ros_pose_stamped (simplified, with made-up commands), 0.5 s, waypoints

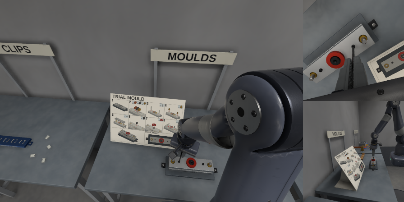R 357 110 152, 6 -1 -100, 22 97 0, 4. Base. Camera 21 173 796, 70 17 -69, 24 -97 0
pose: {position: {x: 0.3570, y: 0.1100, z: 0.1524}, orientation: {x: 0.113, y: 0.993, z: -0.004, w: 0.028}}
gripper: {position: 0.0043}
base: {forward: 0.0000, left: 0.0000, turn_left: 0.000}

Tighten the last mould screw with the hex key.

pose: {position: {x: 0.3569, y: 0.1107, z: 0.1463}, orientation: {x: 0.268, y: 0.963, z: -0.009, w: 0.026}}
gripper: {position: 0.0004}
base: {forward: -0.0001, left: 0.0000, turn_left: 0.000}
